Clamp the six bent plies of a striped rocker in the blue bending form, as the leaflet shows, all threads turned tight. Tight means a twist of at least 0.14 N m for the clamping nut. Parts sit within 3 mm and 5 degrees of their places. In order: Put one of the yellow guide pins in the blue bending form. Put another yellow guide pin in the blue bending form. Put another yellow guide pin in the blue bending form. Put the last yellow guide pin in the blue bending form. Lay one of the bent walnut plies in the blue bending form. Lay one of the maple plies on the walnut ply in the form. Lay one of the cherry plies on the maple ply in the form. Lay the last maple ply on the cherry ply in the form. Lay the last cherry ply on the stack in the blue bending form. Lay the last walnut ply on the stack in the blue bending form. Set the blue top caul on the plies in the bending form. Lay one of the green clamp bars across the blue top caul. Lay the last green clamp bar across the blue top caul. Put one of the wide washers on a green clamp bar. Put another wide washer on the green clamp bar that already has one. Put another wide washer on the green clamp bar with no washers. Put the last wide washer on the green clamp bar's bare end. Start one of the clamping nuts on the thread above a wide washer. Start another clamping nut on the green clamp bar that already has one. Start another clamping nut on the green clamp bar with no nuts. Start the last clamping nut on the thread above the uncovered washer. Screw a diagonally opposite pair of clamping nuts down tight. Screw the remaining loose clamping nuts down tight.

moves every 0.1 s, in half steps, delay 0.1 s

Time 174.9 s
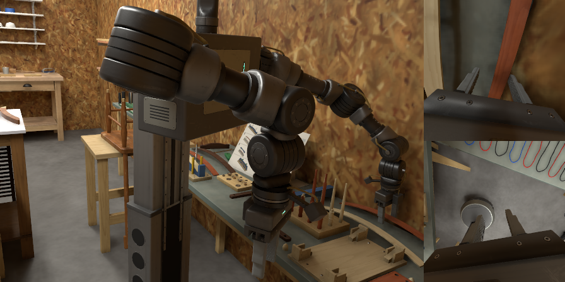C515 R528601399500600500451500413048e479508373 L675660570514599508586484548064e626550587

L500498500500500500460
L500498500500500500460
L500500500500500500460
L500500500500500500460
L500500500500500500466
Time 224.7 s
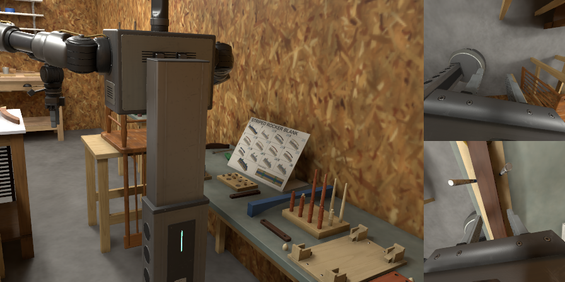C515 R459642731499600502587500549054e509539713 L335599632500600500481500598048e305507586

R518398469
R525386451497500499500e550428506
R531382442e543410504
R530392445e532400500 Le500502500
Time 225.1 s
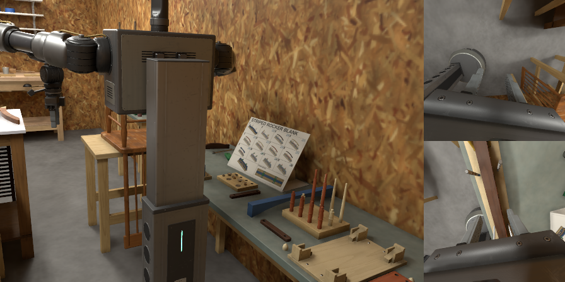C515 R462620724499600501587500549054e519524715 L335599632500600500481500598048e305507586

R526412453497500497500e524414497
R518444469e511442496
R507476486
hold
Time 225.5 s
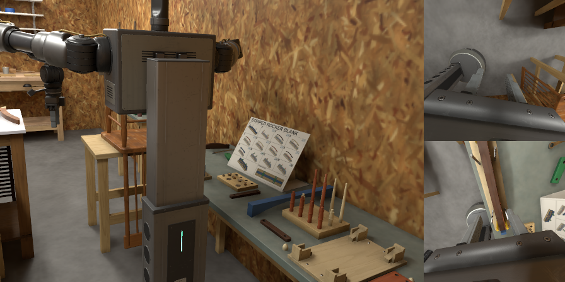C515 R467604715500600501587500549054e523511714 L335599632500600500481500598048e305507586

hold
hold
hold
B505500500
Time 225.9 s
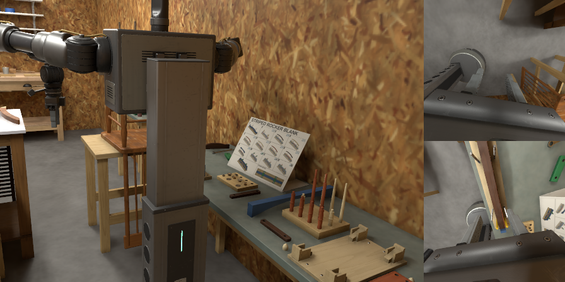C515 R467604716500600500587500549054e523511714 L335599632500600500481500598048e305507586

B515500500
B525500500
B534500500
B543500499
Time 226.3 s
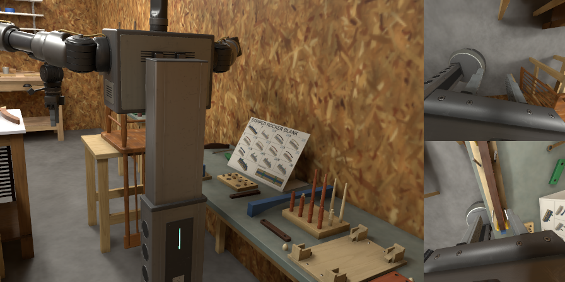C515 R464604721500600500587500549054e518511722 L332599638500600501481499598048e300507594

B551500499
B556500499
B560500499
B564500499
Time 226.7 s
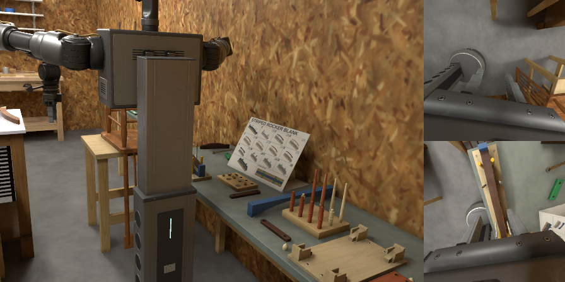C515 R452604742500600500587500549054e506511743 L320599659500600500481500598048e288507616

B565500500
B565500500
B563500499
B560500499
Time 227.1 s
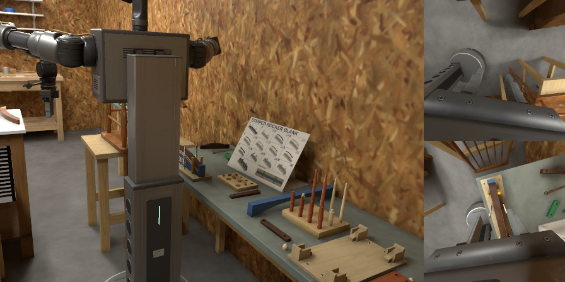C515 R438604767500600500587500549054e492511768 L306599685500600500481500598048e273507641

B555500499
B548500499
R503498497 B541500500
B532500500
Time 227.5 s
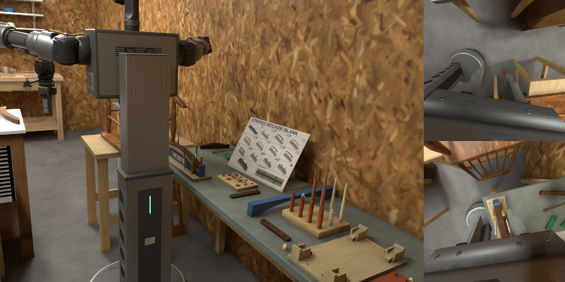C515 R427605788500600500587500549054e481511787 L294599706500600500482500598048e263507660

B522500500
B513500500
B504500499
B499500494
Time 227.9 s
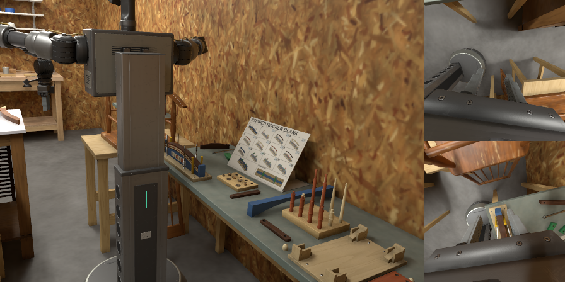C515 R423605795500600500587500549054e478511793 L290599713500600500482500598048e259507666

B499500488
B500500481
B500500474
R501502504 B500500467
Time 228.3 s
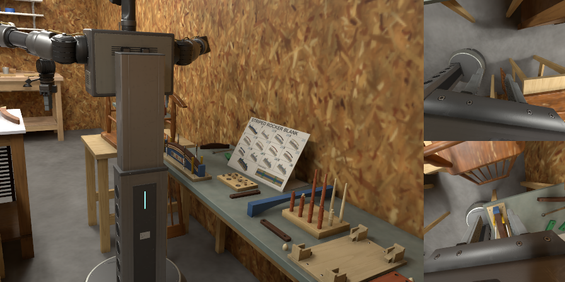C515 R429604793500600500589500545054e486511789 L293599717500600500486500599048e261507674

B500500461
L504498500 B500500456
B500500451
R502500499 B500500445
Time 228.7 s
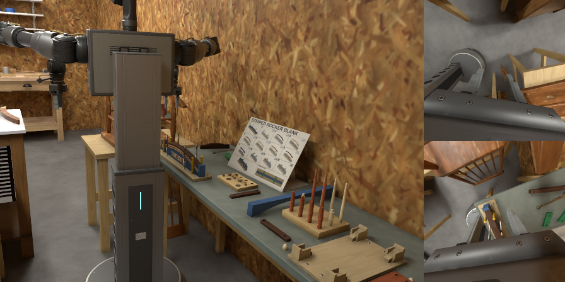C515 R447604791500600500594500533054e504511778 L303599732500600500498500600048e265507695

B500500440
B500500435
R502500499 B500500431
B500500427
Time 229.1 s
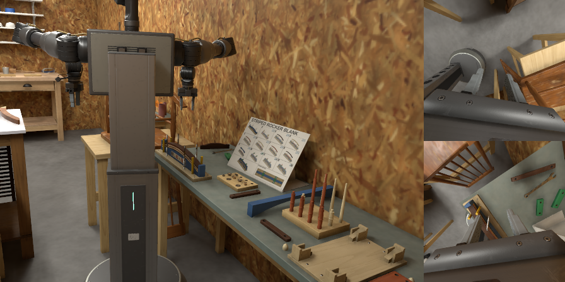C515 R473604782500600500599500515054e527511758 L320599752500600500517500598048e276507723

L502498499 B500500425
B500500422
R502500499 B500500420
B500500418
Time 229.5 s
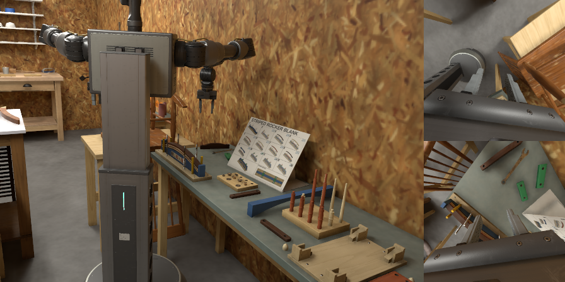C515 R501604765500600500600500491054e549511728 L346599771500600500540500592048e297507754

B500500416
B500500416
B500500417
B500500418
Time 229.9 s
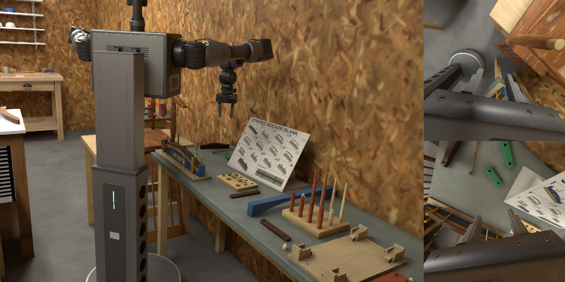C515 R527604739500600500594500466054e564511691 L378599785500600500562500579048e327507780

R497498499 B500500417
B500500421
B500500423
B500500426
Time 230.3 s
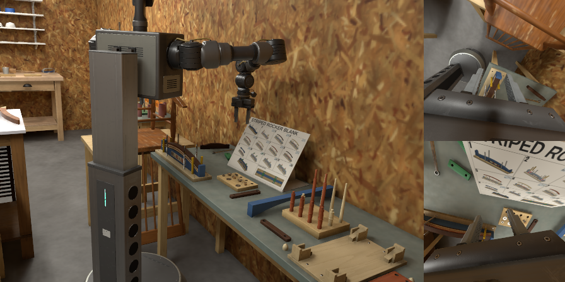C515 R545604708500600500583500444054e569511653 L412599789500600500579500561048e361507797

B500500428
B500500432
R498500501 B500500436
B500500441
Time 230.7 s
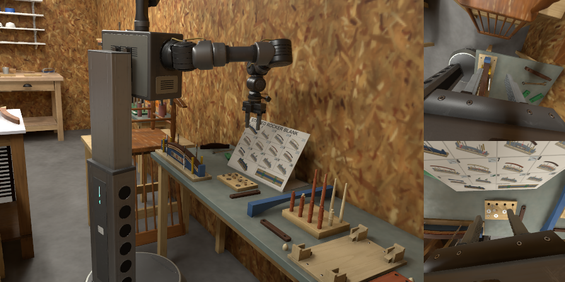C515 R554604679500600500569500428054e565511621 L442599786500600500590500543048e392507805

B500500446
L498500501 B500500452
R499498503 B500500458
B500500463
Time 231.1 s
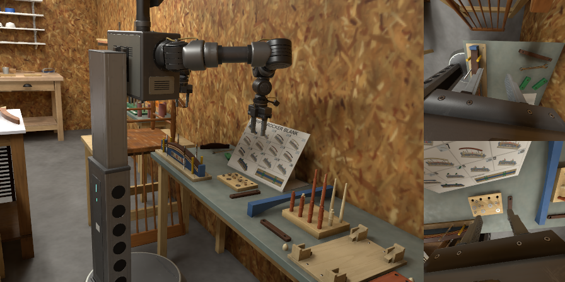C515 R557604656500600500557500418054e559511599 L462599780500600500596500528048e415507807

L498500501 B500500470
B500500477
L498500501 B500500483
R499500503 L496500501 B500500490
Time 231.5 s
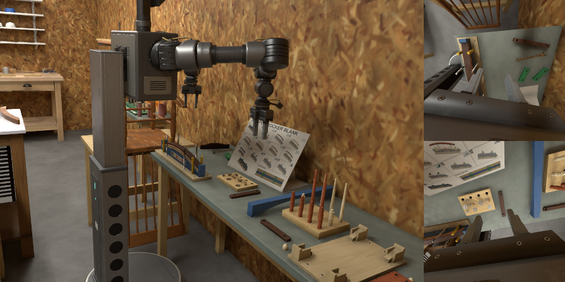C515 R556604644500600500549500413054e555511588 L473599776500600500598500519048e427507806

hold
hold
hold
hold
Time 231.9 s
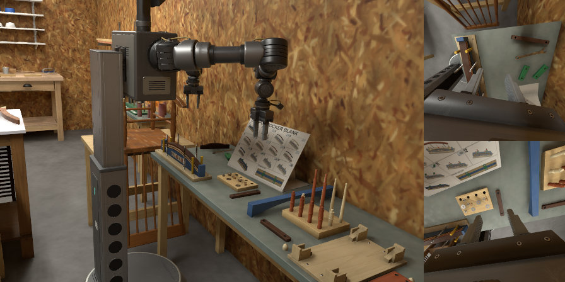C515 R556604643500600500548500412054e554511587 L474599775500600500598500518048e428507806

hold
R506504498
R526518490
R550536480
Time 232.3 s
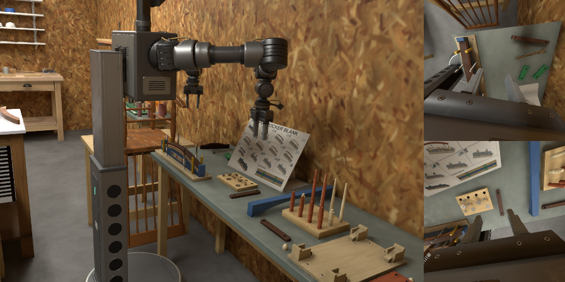C515 R557605643500600500549500413054e554512587 L474599775500600500598500518048e428507806

R575556467
R595570462500498500500
R604576458
R604574458
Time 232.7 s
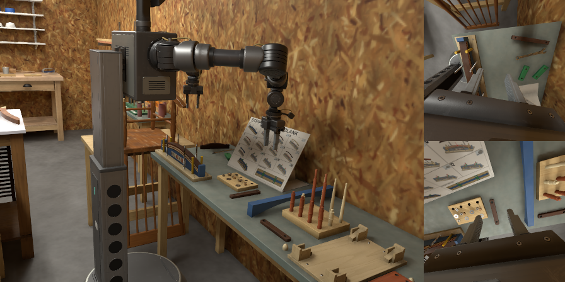C515 R574617636499600500549500413054e555520587 L474599775500600500598500518048e428507806

R602572459
R600572460501498497500
R596570461e502556564
R589566464e497560583
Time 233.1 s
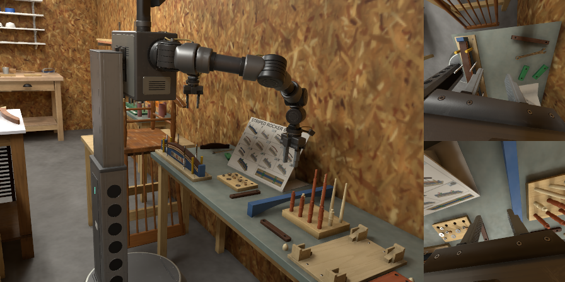C515 R595633627499600500550501413054e555531597 L474599775500600500598500518048e428507806

R579556470e488574593
R567548473e475594599
R546530486e472584574
R522510500499498498500e483544537
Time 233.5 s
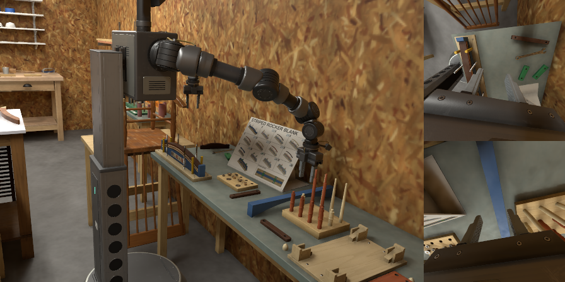C515 R610644620499600500550501413054e551548615 L474599775500600500598500518048e428507806

Re494512511
hold
hold
R496470495
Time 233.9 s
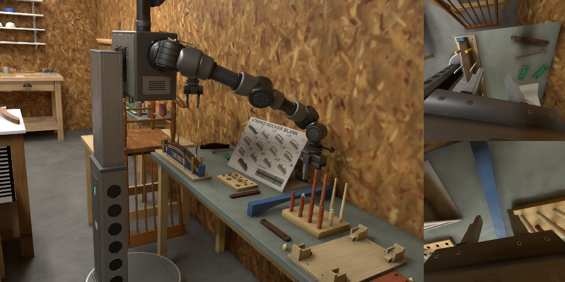C515 R612645620500600500550500414054e550550617 L474599775500600500598500518048e428507806

R491436493
R489416494
R487424494e515430440
R491452495e506464467
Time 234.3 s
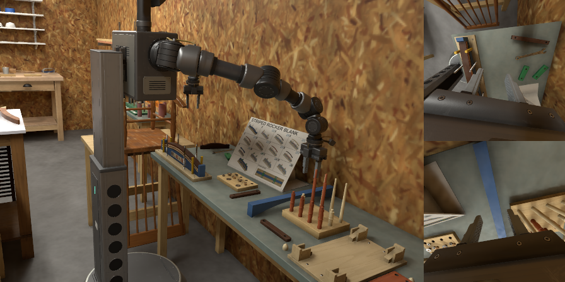C515 R610632619500600500550500414054e555533604 L474599775500600500598500518048e428507806

Re501490491
hold
R501502502500500500500
hold
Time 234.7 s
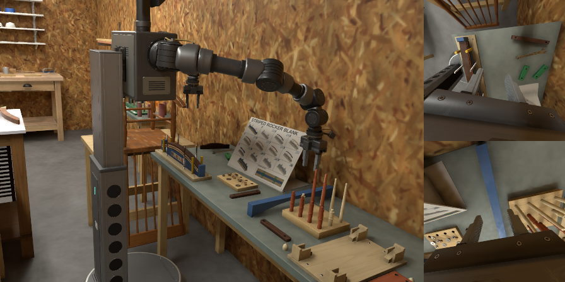C515 R610629619500600500550500414054e555531603 L474599775500600500598500518048e428507806

hold
R486522493500500500489
R475550486
R466576479
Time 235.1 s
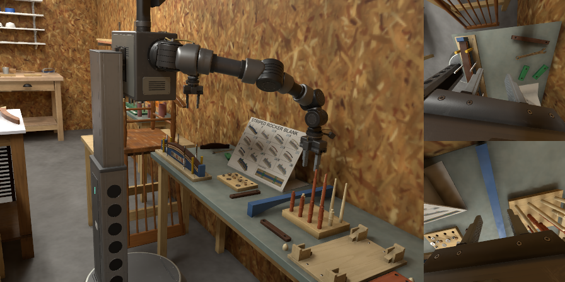C515 R608632618500600500550500414052e555534600 L474599775500600500598500518048e428507806

R460586475
R454586471
R451580470
R458562476
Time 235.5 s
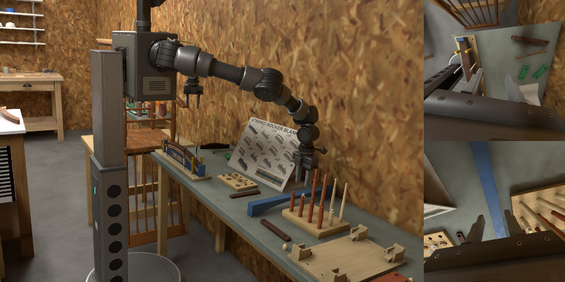C515 R599649613500600500550500414043e552543593 L474599775500600500598500518048e428507806

R467548481
R481526490
hold
hold
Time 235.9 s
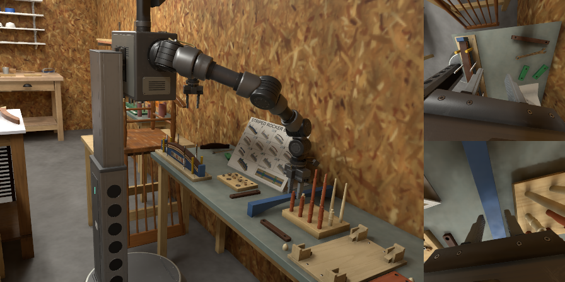C515 R593658609500600500550500414043e551547590 L474599775500600500598500518048e428507806

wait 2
R500500500500500500460
R500500500500500500460
R500500500500500500460
R500498500500500500460
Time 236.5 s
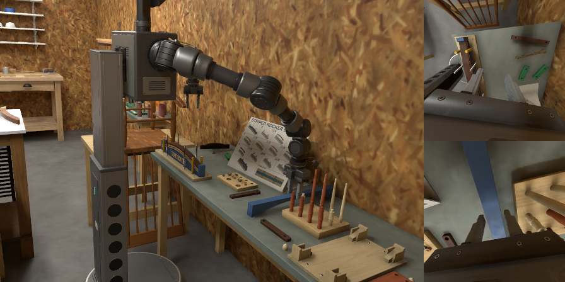C515 R593658610500600500550500414031e551547590 L474599775500600500598500518048e428507806

R500498500500500500468
hold
R500494500 L498496501
R500468500 L492482501e495476498
R497434499 L488470503e488462498
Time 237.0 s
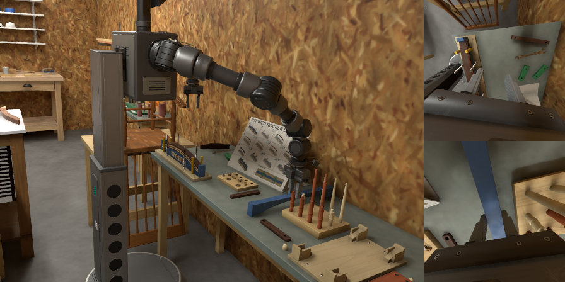C515 R594655610500600500550500414031e551545588 L474598775500600500598500518048e427505806

R487404494500498500500 L490476502e489474500
R472388490500496500500 Le496490500
R446392483501492502500
R422402478501488502500 L498500501
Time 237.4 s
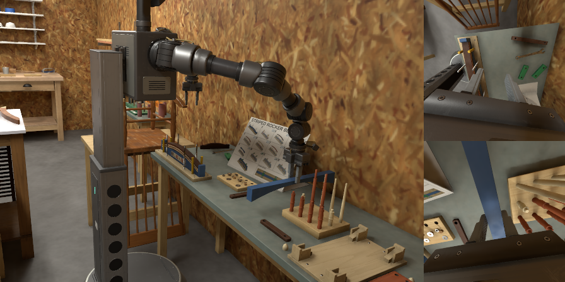C515 R588634608501600500553500415031e551529574 L473595776500600500598500518048e426502806

R407412479501482502500
R402418486501476502500
R400432504501470502500
R404448524498462501500
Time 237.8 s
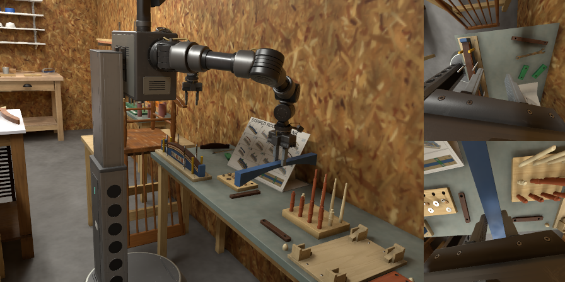C515 R568617605501600501567500425031e544519557 L472594775500600500598500518048e426502806

R413472552498454501500
R427494577499448503500e526494554
R441508599499442503500e542500589
R451514615501438502500e546506609
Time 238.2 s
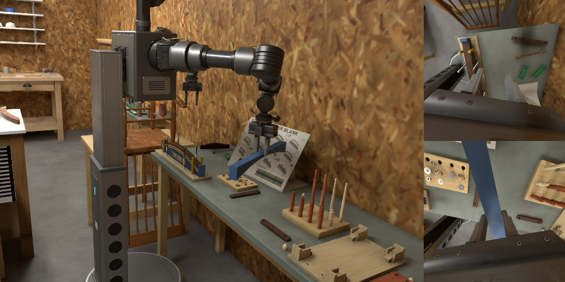C515 R552615619500600500589500455031e548518566 L472595776500600500598500518048e426502806

R456516621500440500500e543510623
R457514619500442500500e534512627 Le500502500
R462512597500452500500e521510606
R468508571503464501500e510508578
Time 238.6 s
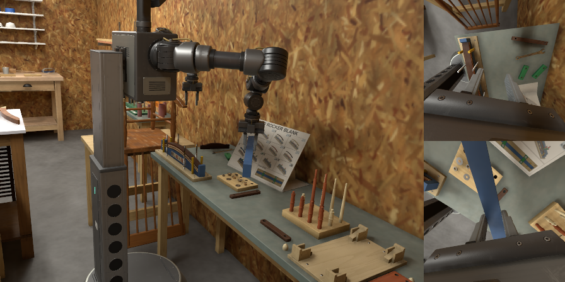C515 R544618643500600499600500495031e555520591 L473595776500600500598500518048e426502806

R482504535503482501500
R494500511502494499500
hold
hold
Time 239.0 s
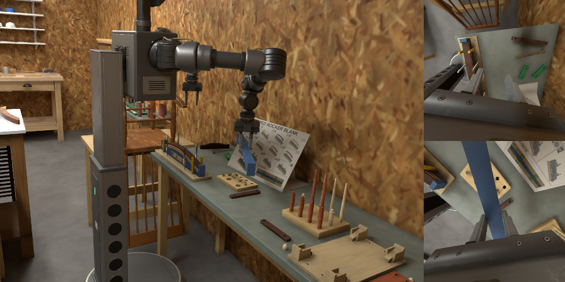C515 R541619648500600500600500504031e556521596 L473595776500600500598500518048e426502806

hold
B500500502
B500500509
B500500520
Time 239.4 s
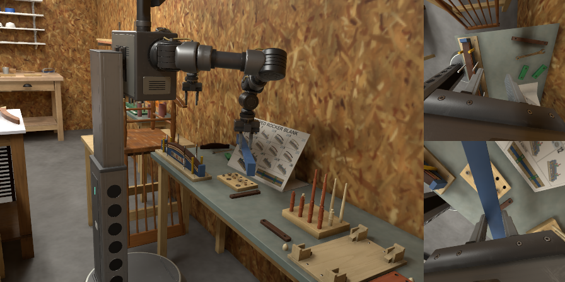C515 R542619649500600500600500504031e556521598 L471595776500600500598500519048e424502806

B500500532
R499496503 L496500501 B500500541
B500500549
L496500501 B500500558
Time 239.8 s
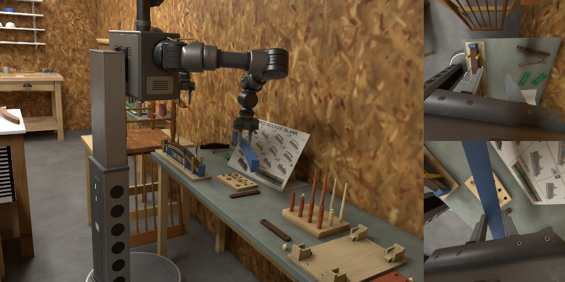C515 R541619664500600500599500516031e562521615 L456595782500600500595500531048e406502806

R499498503 L496500501 B500500564
R498498501 B500500569
B500500573
B500500577
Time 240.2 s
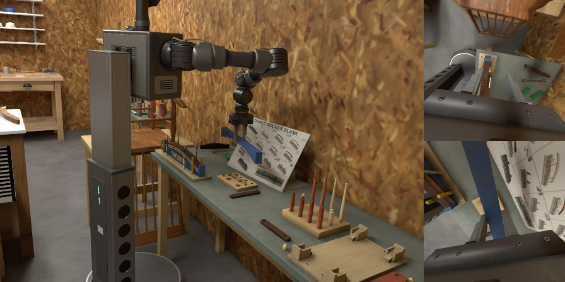C515 R536619691500600500593500536031e566521647 L428595788500600500587500550048e374502801

R498498501 L497500499 B500500579
B500500579
B500500577
B500500573
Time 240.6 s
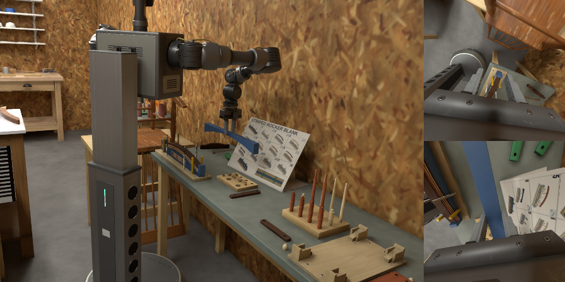C515 R523619719500600500582500558031e563521684 L394595788500600500572500569048e339502787

B500500569
R501498497 B500500564
B500500556
L502500499 B500500549
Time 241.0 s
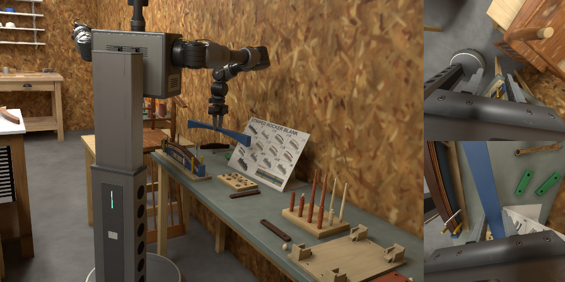C515 R508619739500600500569500573031e554521712 L368595781500600500557500582048e314502770

B500500541
R501498497 L502498499 B500500530
B500500519
R504498499 L504498500 B500500509
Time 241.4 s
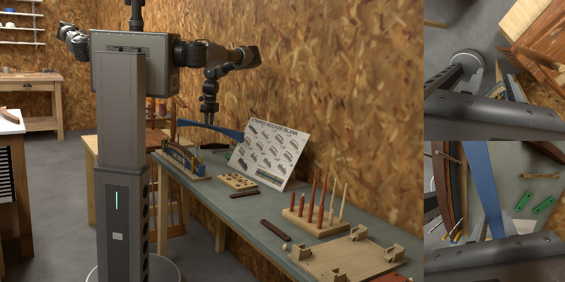C515 R498619748500600500561500579031e547521726 L356595776500600500549500587048e303502760

R506498498
hold
hold
hold
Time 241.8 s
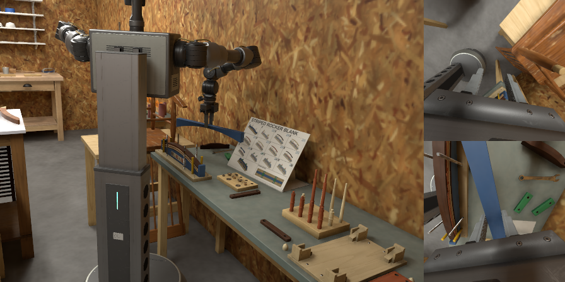C515 R499619748500600500561500579031e547521726 L356595776500600500549500587048e303502759

hold
R468500491500514500500
R437504482500530500500
R408508475500540500500
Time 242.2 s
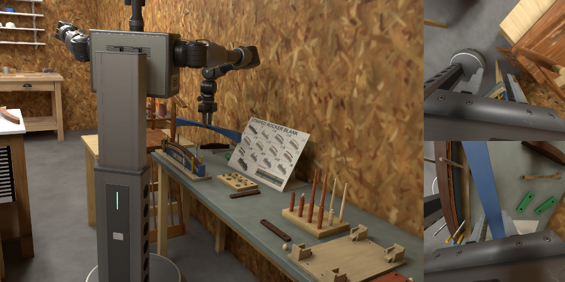C515 R493619746500600500569500572031e544522729 L356595776500600500549500587048e303502759

R396510473500544500500
R413512477500536500500
R446514483498522501500
R475510491498510501500
